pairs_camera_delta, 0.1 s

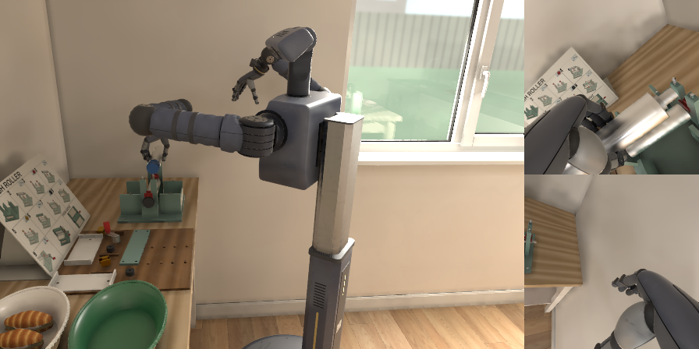R -74 -327 1795, -4 94 34, -86 -20 46, 96, tips 15 -12 123, 21 106 124, 4 106 125, -13 107 122, -28 104 102. L -404 -63 1570, -3 94 33, 100 1 8, 33, tips 16 -22 124, 22 -71 125, 4 -71 125, -12 -72 122, -27 -70 109. Base. Camera 731, 4 -94 -34

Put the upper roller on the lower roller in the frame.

R: position x=+1 y=+0 z=+0 thumb thumb_x=+0 thumb_y=+0 thumb_z=+0 | L: position x=-23 y=-7 z=+27 rotation rx=+0.2 ry=-0.1 rz=+0.4 grip=-15 thumb thumb_x=+0 thumb_y=-45 thumb_z=-20 index index_x=-2 index_y=+25 index_z=-9 middle middle_x=+0 middle_y=+14 middle_z=-5 ring ring_x=+1 ring_y=+7 ring_z=-2 little little_x=+1 little_y=+3 little_z=+0 | base forward=+0 left=+0 turn_left=+0.0
